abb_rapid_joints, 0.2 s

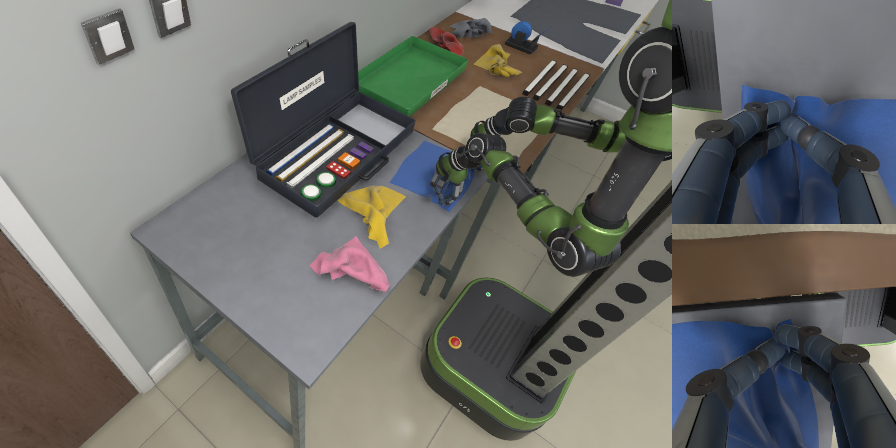R joints -22 -18 109 -15 -55 -155, 390 -121 817, -2 0 -100, -100 -2 2, 0, tips 0 -8 145, 12 2 146, -12 3 146. L joints -30 -14 106 -20 -61 -144, 392 75 817, -5 -1 -100, 100 1 -5, 0, tips 0 6 145, 12 -4 146, -12 -2 147. Torso joints 698. Base. Camera 115 1000 1761, 37 -52 -77, -77 -63 5
T_ROB_R: MoveAbsJ [-21.8,-18.0,109.3,-15.3,-55.4,-154.8], vmax, fine, tool0;
T_ROB_R: g_MoveTo 0.0;
T_ROB_R: Set_thumb [0.0,-7.7,144.9];
T_ROB_R: Set_index [11.5,2.2,146.5];
T_ROB_R: Set_middle [-11.5,3.3,146.3];
T_ROB_L: MoveAbsJ [-30.0,-13.8,106.2,-20.4,-60.6,-144.3], vmax, fine, tool0;
T_ROB_L: g_MoveTo 0.0;
T_ROB_L: Set_thumb [0.0,6.1,144.9];
T_ROB_L: Set_index [11.5,-3.5,146.2];
T_ROB_L: Set_middle [-11.5,-2.5,146.8];
Set_torso [698.0];
Set_base [0.0,0.0,0.0];

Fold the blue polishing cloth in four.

T_ROB_R: MoveAbsJ [-21.7,-17.9,109.6,-15.1,-55.9,-155.0], vmax, fine, tool0;
T_ROB_R: Set_thumb [0.0,15.5,132.2];
T_ROB_R: Set_index [11.5,-16.8,136.2];
T_ROB_R: Set_middle [-11.5,-14.5,136.6];
T_ROB_L: MoveAbsJ [-29.9,-14.0,106.7,-20.3,-61.2,-144.6], vmax, fine, tool0;
T_ROB_L: Set_thumb [0.0,-16.9,131.6];
T_ROB_L: Set_index [11.5,13.8,136.9];
T_ROB_L: Set_middle [-11.5,17.6,136.4];
